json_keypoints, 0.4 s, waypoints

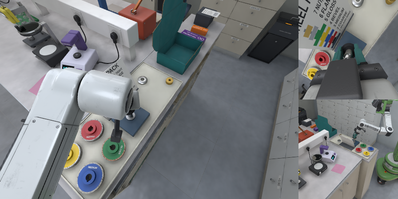R 698 312 132, 39 10 -91, 26 -97 0, 37. Base. Head 8 60. Camera 508 204 520, 49 7 -87, 14 -99 0
{"arm": {"points": [651.3, 299.5, 242.1, 690.9, 339.6, 132.3, 705.7, 284.2, 132.4]}, "base": [0.0, 0.0, 0.000], "head": [0.140, 1.048]}

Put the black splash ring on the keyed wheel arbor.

{"arm": {"points": [623.3, 291.4, 193.7, 688.2, 334.8, 99.1, 701.3, 285.7, 99.2]}, "base": [0.1, -0.3, 0.000]}
